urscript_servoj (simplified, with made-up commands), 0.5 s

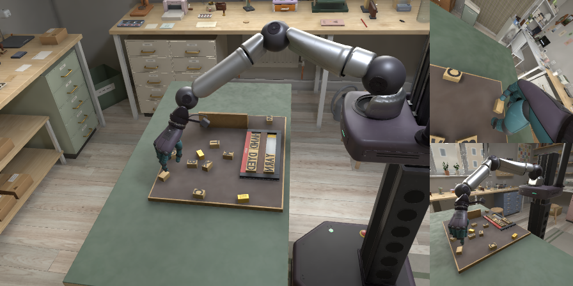R joints 24 80 55 63 -35 34 -52, 708 110 80, 6 -4 -100, 48 87 -1, 27, tips 15 18 125, 15 76 125, 6 44 74, -10 40 66, -21 39 59. Torso joints 778. Base. Camera 336 1000 901, 18 -77 -62, -98 -18 -7
servoj([0.4230, 1.3947, 0.9544, 1.0959, -0.6041, 0.5967, -0.9154])
rq_move(184)
set_thumb([0.015, 0.018, 0.125])
set_index([0.015, 0.076, 0.125])
set_middle([0.006, 0.044, 0.074])
set_ring([-0.010, 0.040, 0.066])
set_little([-0.021, 0.039, 0.059])
set_torso([0.778])
set_base([0.000, 0.000, 0.0000])

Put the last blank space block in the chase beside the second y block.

servoj([0.2983, 1.5532, 1.0609, 0.7099, -0.5419, 0.8919, -1.1395])
rq_move(185)
set_middle([0.006, 0.043, 0.074])
set_little([-0.022, 0.039, 0.059])
